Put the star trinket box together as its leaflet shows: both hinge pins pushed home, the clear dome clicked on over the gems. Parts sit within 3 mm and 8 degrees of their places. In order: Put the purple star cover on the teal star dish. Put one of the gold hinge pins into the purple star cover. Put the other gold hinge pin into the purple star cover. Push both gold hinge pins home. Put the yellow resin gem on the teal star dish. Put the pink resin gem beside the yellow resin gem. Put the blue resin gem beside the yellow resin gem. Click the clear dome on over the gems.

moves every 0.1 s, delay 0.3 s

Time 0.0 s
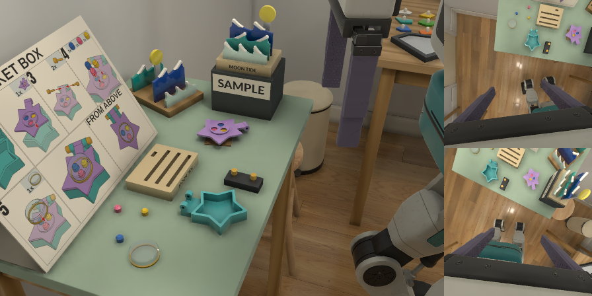C537 R563580459500600500505500600128e581527530 L538584381500600500505500600128e588528326

hold
B503500494
B510500481
B519499463
L498501502 B526499449
R499501502 B530499441
B530498441
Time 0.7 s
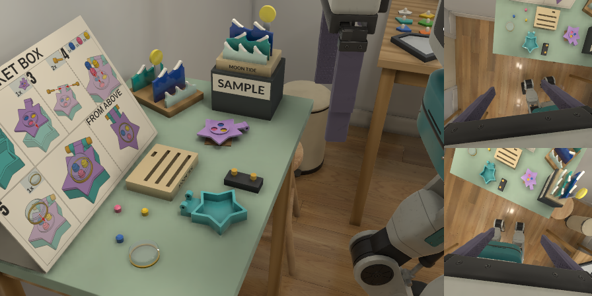C537 R561580461500600500509500600128e582527531 L533584385500600500509500600128e584528327

B526498447
B520499460
R501499499 B512500477
hold
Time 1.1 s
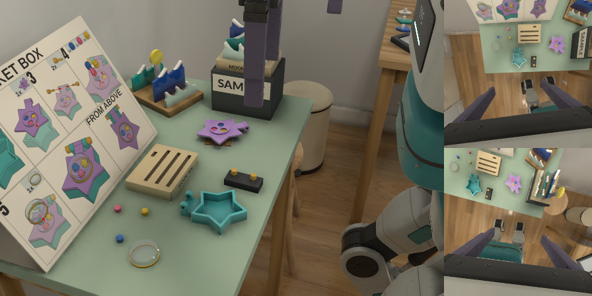C537 R554580478500600500528500596128e589527543 L511584408500600500528500596128e547528343

L501499498
hold
hold
L499501500
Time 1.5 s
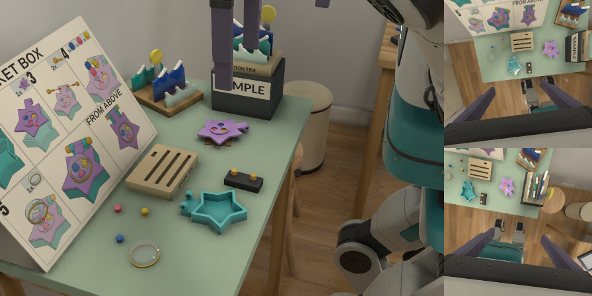C537 R553580481500600500532500595128e590527545 L507584413500600500532500595128e541528347

hold
hold
hold
hold
L499499497
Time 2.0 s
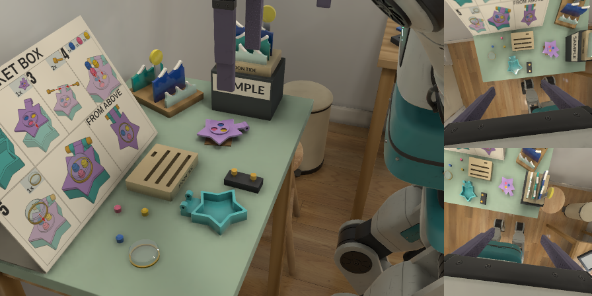C537 R553580481500600500532500595128e590527545 L508584413500600500532500595128e541528347

L498498494500501501500
L497498491e506499495
L496497488500501501500e509498494
L496496486500502502500e510499492
L495496482500503502500e511499490
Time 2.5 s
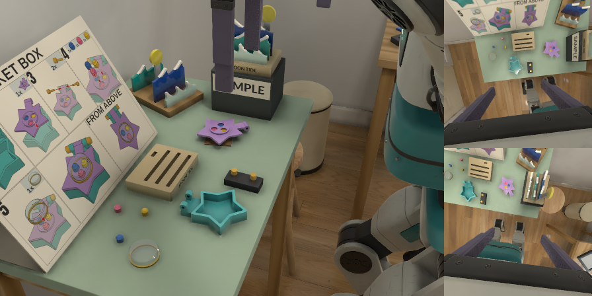C537 R553580481500600500532500595128e590527545 L507583411499600500533500595128e542528345

L495496479500503502500e512500488
L495496477500503502500e514501487
L496496474500504502500e516502486
L497496472500505502500e517503485
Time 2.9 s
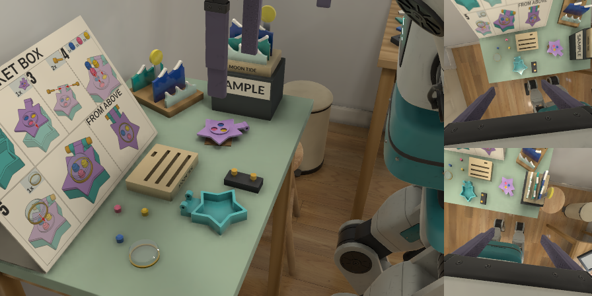C537 R553580481500600500532500595128e590527545 L505582404497600500536501593128e546528342

L498497471501505502500e518505484
L498498469501506501500e518507483
L499500468501507501500e518508483
L501502469502508501500e519510482
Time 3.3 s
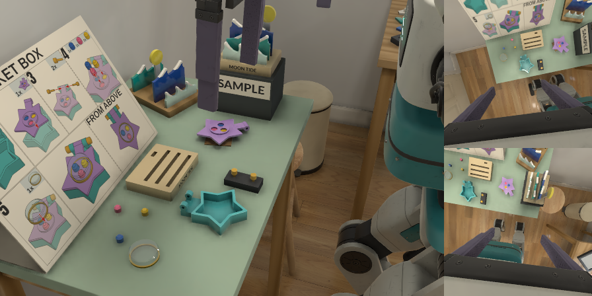C537 R553580481500600500532500595128e590527545 L503580392494600502542501591128e553529335

L503504469503509501500e519513481
L504506470503510501500e518516481
L505509472503512501500e517518483
L506512475504513500500e515520484
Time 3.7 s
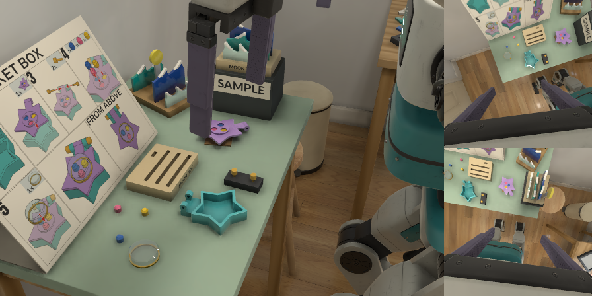C537 R553580481500600500532500595128e590527545 L503581377493599507554498584128e563535325

L506514478505515500500e513523484
L506516482505517501500e511524485
L506518486506518501500e508526486
L506520491506520502500e505527488
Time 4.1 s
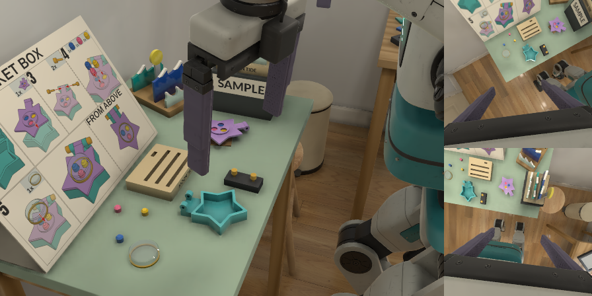C537 R553580481500600500532500595128e590527545 L506586365494598516570492571128e570545317

L505522496506522502500e502527490
L505522500506524502500e497527492
L504522505506525503500e493527494
L503521509506527504500e490527496
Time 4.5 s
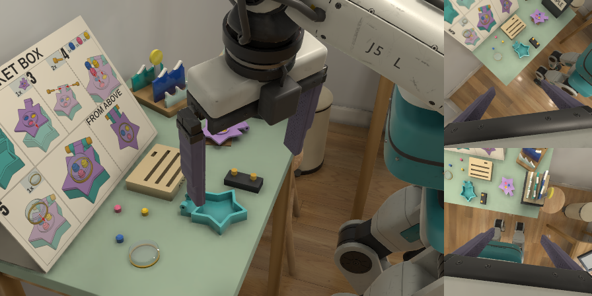C537 R553580481500600500532500595128e590527545 L508593361497596527586489549128e572554312

L503520513506528505500e487526498
L502518516506529506500e487523499
L501516518505530507500e483520501
L500514519505531507500e480517503
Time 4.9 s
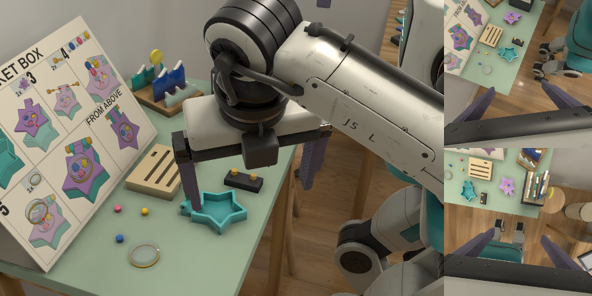C537 R553580481500600500532500595128e590527545 L510603364505593536599491510128e570566309

L498511520504531508500e479512505
L496509519504530509500e479509507
L495506519503530510500e479507508
L494504518503530511500e477505509
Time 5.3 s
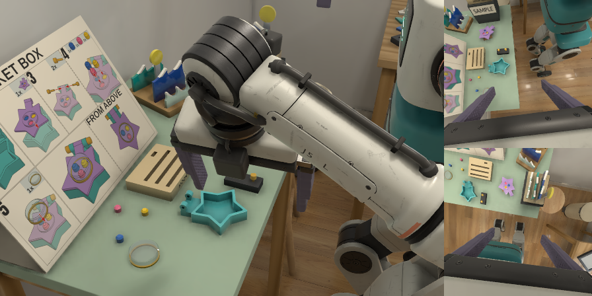C537 R553580481500600500532500595128e590527545 L510610372513591539593502463128e562575310

Re500500501 L493502517502530511500e480499509
L493501515501529511500e482494510
Re500500500 L491498515500532513500e480489511
L491498513499528511500e482488512
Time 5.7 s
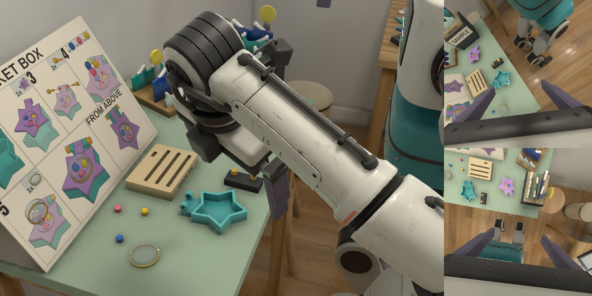C537 R553580481500600500532500595128e590527545 L508612381517591537566517426128e552579313

L492497510498525510500e485489510
L492496507497524510500e487486510
L492496505497523509500e490484509
L492495503496521508500e492484508
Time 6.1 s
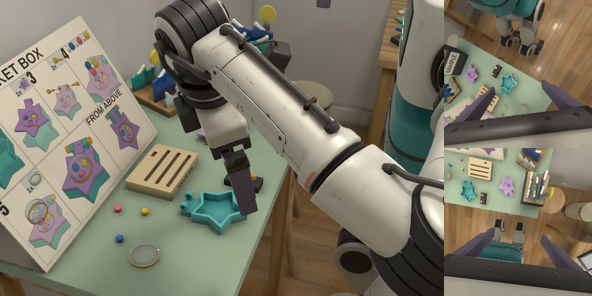C537 R553580481500600500532500595128e590527545 L504612386516595528524524406128e544575317

L492494501496519507500e493484508
L492494500496518507500e495485507
L493494499495516506500e497485506
L494494498495514505500e498485506
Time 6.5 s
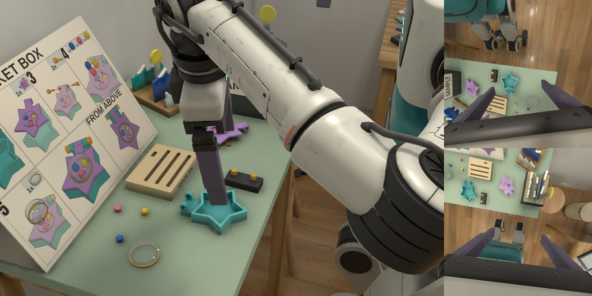C537 R553580481500600500532500595128e590527545 L501610388511598518488519403128e539569322

L494494497495513505500e500486504
L495494496496512504500e500488504
L495495496496510504500e501490503
L496496497497507503500e501491503
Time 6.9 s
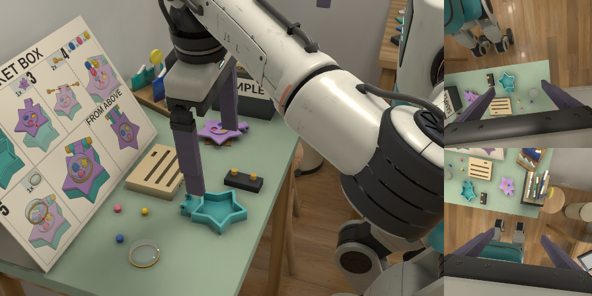C537 R553580481500600500532500595128e590527545 L497607388506599509463510408128e538562325

L497496497497506502500e501492502
L497496497498505502500e501493502
L498498498498503501500
L499499499499502501500
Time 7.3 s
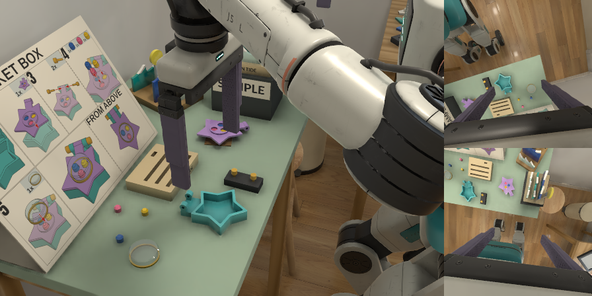C537 R553580481500600500532500595128e590527545 L495605386501600502449502414128e538556326

hold
L500500500500500500500
hold
L500500500
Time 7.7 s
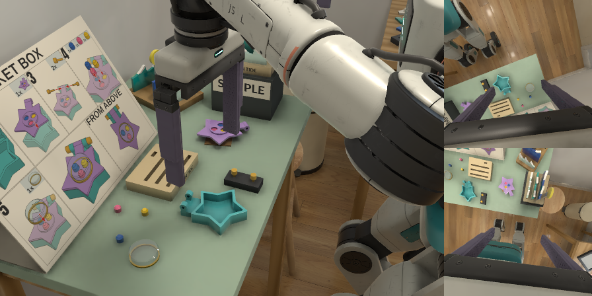C537 R553580481500600500532500595128e590527545 L495604385500600500446500416128e538555327

L500500500500500500460
L500501506500501500460
L501504515500503500460
L501508528500505500500
L502512540500506500460e484485523
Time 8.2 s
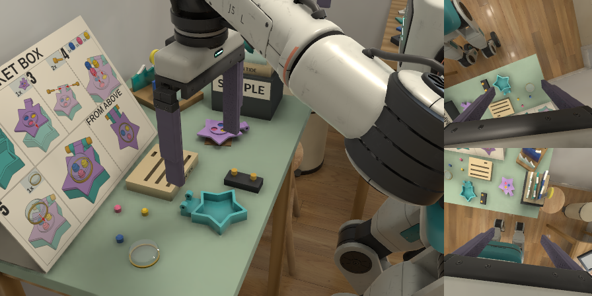C537 R553580481500600500532500595128e590527545 L495604385500600500446500416128e538555327

L502514547500507500474
L502516550500508500500
L502517551501509500500
L502518551501509500500e479493538
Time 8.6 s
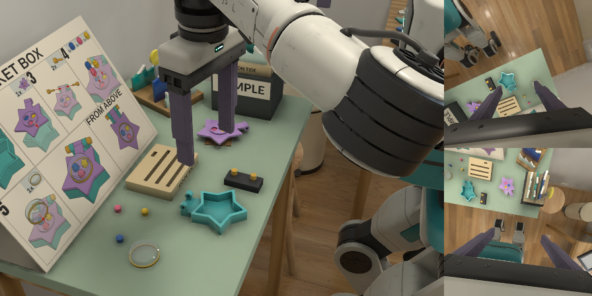C537 R553580481500600500532500595128e590527545 L495607397500600500440500420088e533551333

L501518551501508500500e481494540
L501519550501508500500e482498542
L501520550501508500500e484501543
L501520550501509501500e485505544
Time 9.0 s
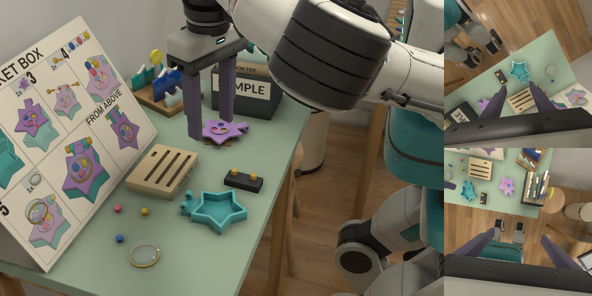C537 R553580481500600500532500595128e590527545 L496616422500600499429499429063e521546355

L502520550501509501500e487508545
L502521549501508500500e490509546
L501522549501508500500e493512546
L500523548501508501500e496515545
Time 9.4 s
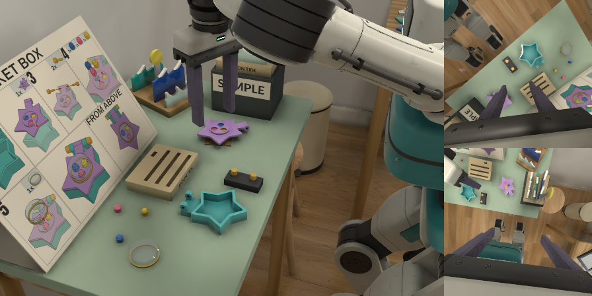C537 R553580481500600500532500595128e590527545 L497625444500600499420500439063e514548375

L500523541501507501500e498516539
L500522532501505500500e499515531
L500518520501503500500
L500513509
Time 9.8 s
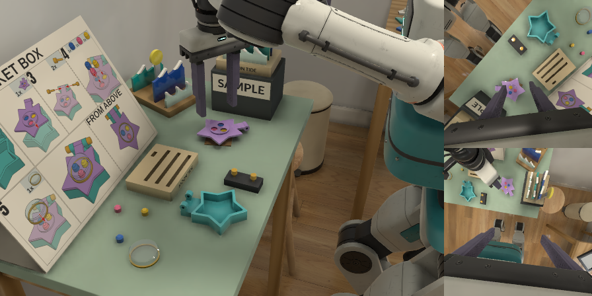C537 R553580481500600500532500595128e590527545 L498634463500600499414500448063e512552392

L499507502
hold
hold
hold
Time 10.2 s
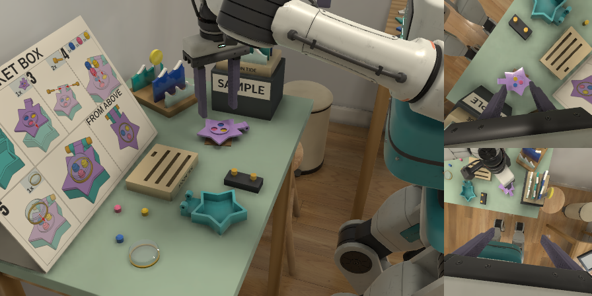C537 R553580481500600500532500595128e590527545 L498642473501600500412500453063e512558402

hold
L501504500
L501509500
L502515500500501501500
L502519500
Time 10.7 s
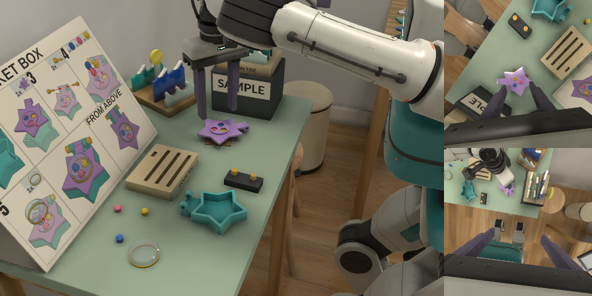C537 R553580481500600500532500595128e590527545 L498642473500600500412500453063e511558401

L502518500500500500500
L501514500
L500509500
L500505500e501499501
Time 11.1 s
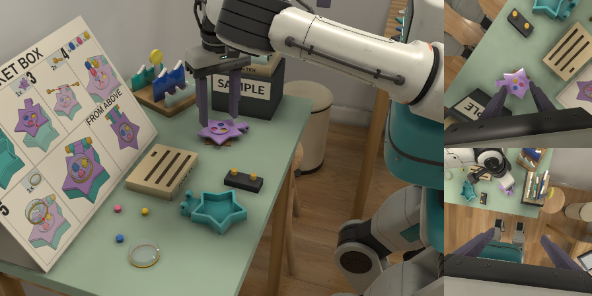C537 R553580481500600500532500595128e590527545 L499648473499600500411500454063e511561402

L500502500
hold
hold
L500500500500500500478
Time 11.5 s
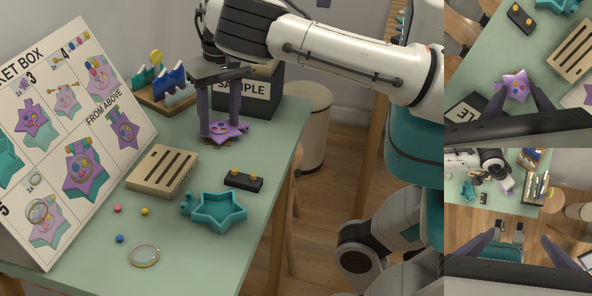C537 R553580481500600500532500595128e590527545 L499653473500600500412500453063e511563402

hold
hold
hold
hold
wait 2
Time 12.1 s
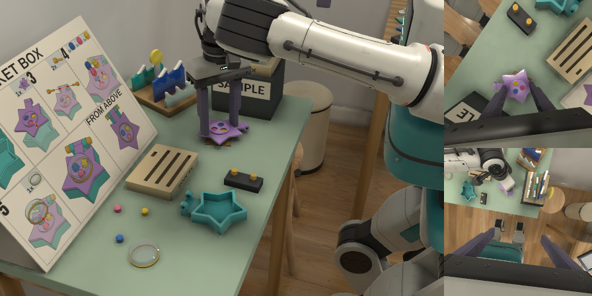C537 R553580481500600500532500595128e590527545 L499653473500600500412500453044e511563402

L500500500500500500496
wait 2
L500495500
L500490500500499500500
L500485499500495500500
L500482497500489500500
L500484492500480500500
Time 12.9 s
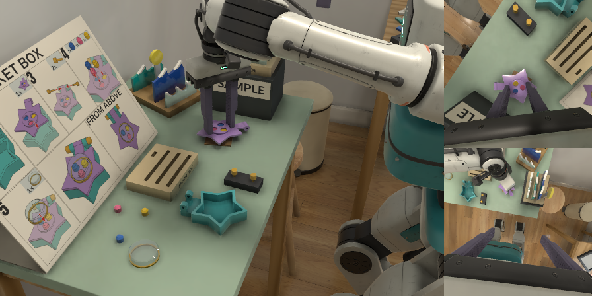C537 R553580481500600500532500595128e590527545 L499652473500600500412500453044e511562402

L501489485500473500500e501486487
L501493477500468500500e501485481
L501495470500466499500e502484474
L501496464500465499500
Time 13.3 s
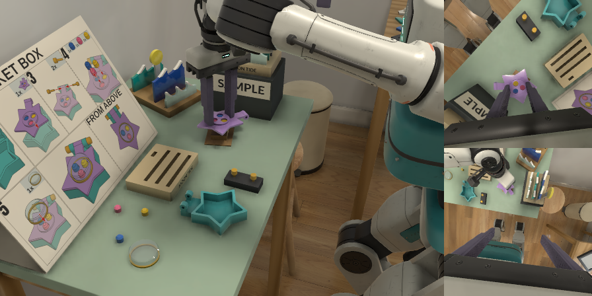C537 R553580481500600500532500595128e590527545 L499645471500600500421500438044e511558400

L501496459500465500500
L501497454499465500500e506487460
L501497451499465499500e509487459
L502498451500465499500
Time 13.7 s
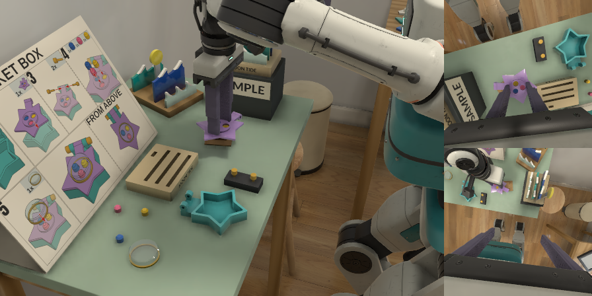C537 R553580481500600500532500595128e590527545 L499643456500600501468501405044e512550384

L502499451499465499500e509504452
L501499452499465500500e508516451
L501500455499465500500e511516455
L501501459499465500500e513516460
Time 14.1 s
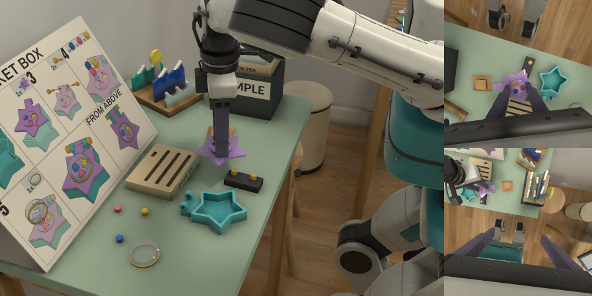C537 R553580481500600500532500595128e590527545 L500642435500600501522501402044e517548363

L501501464499465500500
L500502472499465499500e511513473
L500503479500467499500e508514481
L500508486499474500500
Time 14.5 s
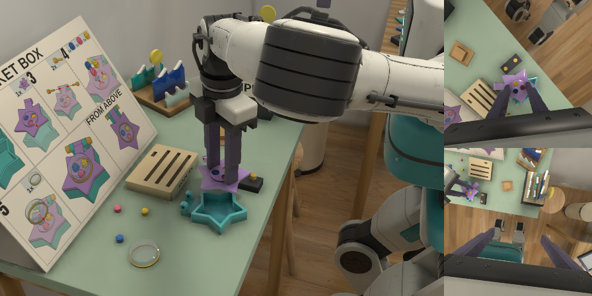C537 R553580481500600500532500595128e590527545 L501642418499600500564501423044e521553348

L500511493499481500500
L500510498500489500500
L500508499
L500505499
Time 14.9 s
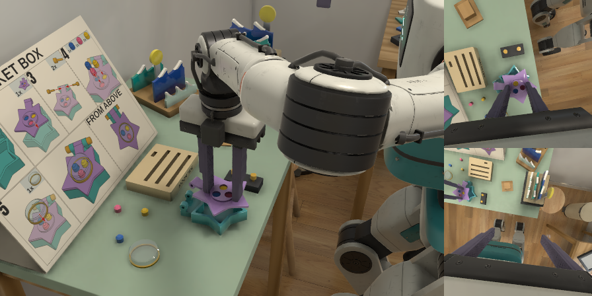C537 R553580481500600500532500595128e590527545 L501644408500600500592500462044e525559339

L500502500500500500500
hold
hold
hold
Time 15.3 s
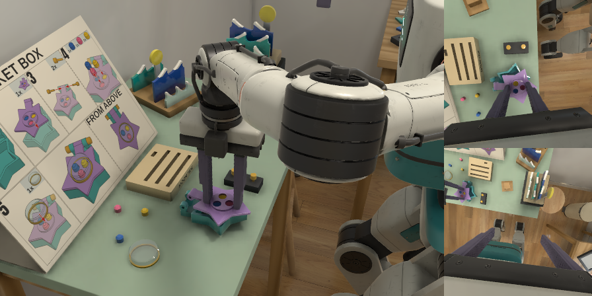C537 R553580481500600500532500595128e590527545 L501647407500600500596500471044e525560338

L501500501
L502501501
L501504500
L500507500
L498507501
L498505501
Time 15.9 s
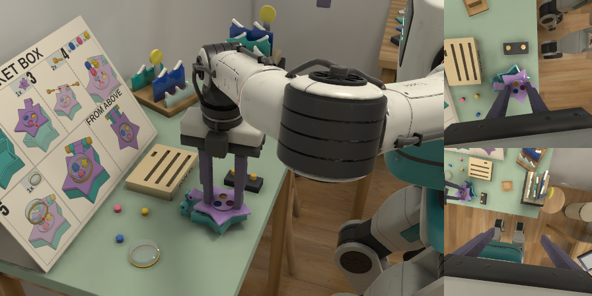C537 R553580481500600500532500595128e590527545 L501647407500600500596500471044e524560338

L498503500
L499501499
hold
L500500499499499500500
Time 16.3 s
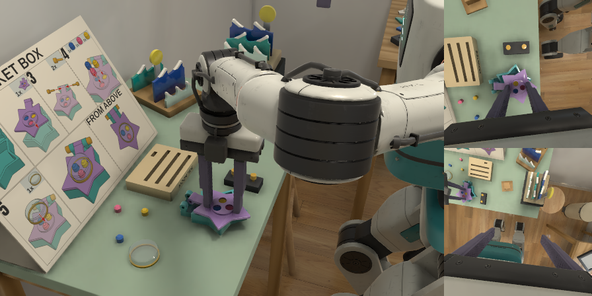C537 R553580481500600500532500595128e590527545 L501650407500600500596500471044e524561339

L499500500499497500500e498507500
L499500503500494500500
L498501506501491500500
L497501508500490501500
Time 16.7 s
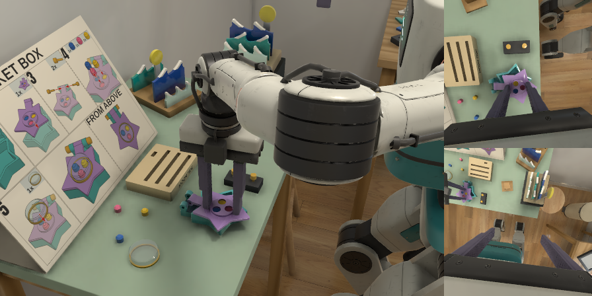C537 R553580481500600500532500595128e590527545 L500651407500600499596500472044e524561339

L497501508500490500500
L497501507500492500500
L498501504500495500500
hold
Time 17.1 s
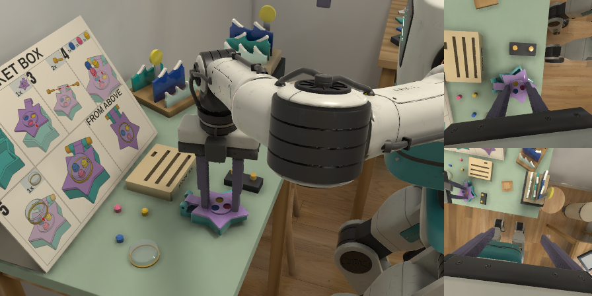C537 R553580481500600500532500595128e590527545 L499651410500600499599500486044e521563342

L500501500
hold
hold
hold
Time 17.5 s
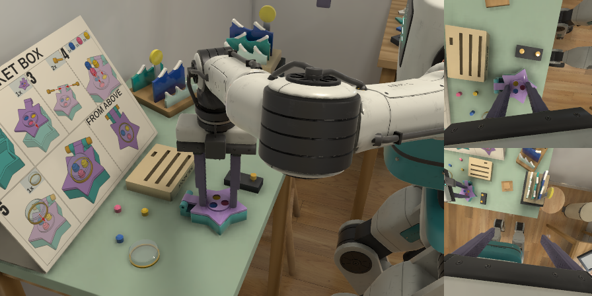C537 R553580481500600500532500595128e590527545 L499651411500600499600500492044e521563343

hold
hold
L500500500500500500510
L500500500500500500509
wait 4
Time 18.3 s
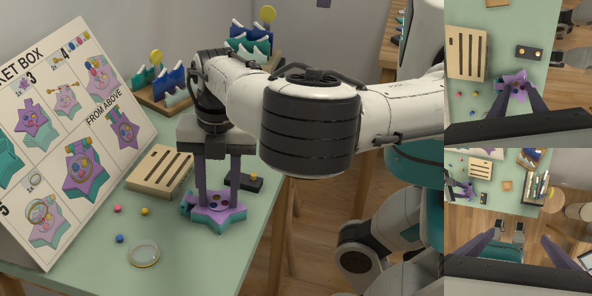C537 R553580481500600500532500595128e590527545 L499652411500600499600500492054e521563343

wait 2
L500495500
L500490500500499500500
L502485502500496498500
L504483504500491495500
L505484507499483491500
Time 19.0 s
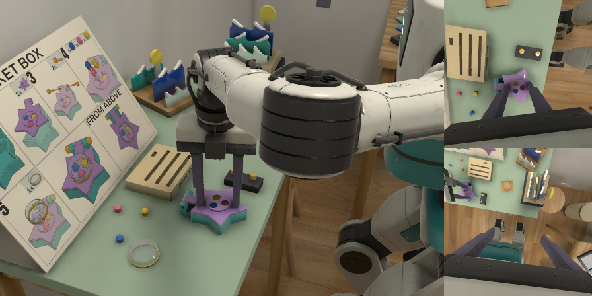C537 R553580481500600500532500595128e590527545 L499650411500600499600500492053e521562342

L507488509497476488474
L509492511495472485500e490494520
L510494512494471484500e489496523
L509495513492471485500e490498522
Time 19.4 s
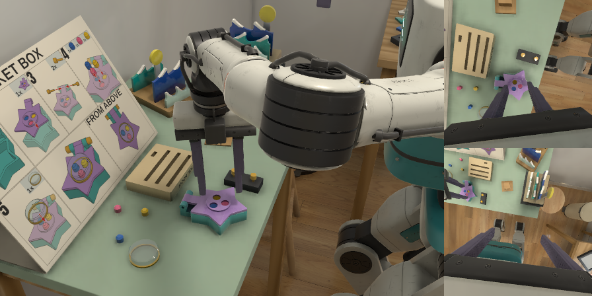C537 R553580481500600500532500595128e590527545 L501643413510599499599490512053e519560346

L510497512490471484500
L510497512489472484500
L510498512487473485500
L510499512485474485500
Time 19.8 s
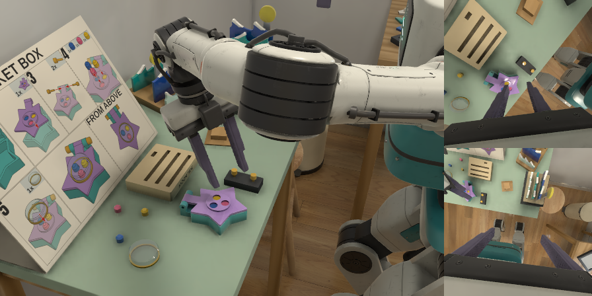C537 R553580481500600500532500595128e590527545 L505640419534594499579472555028e515559356

L510500512484474484500e490516521
L509501512482475484500
L509502512481477485500
L509505511483481487500e494520517
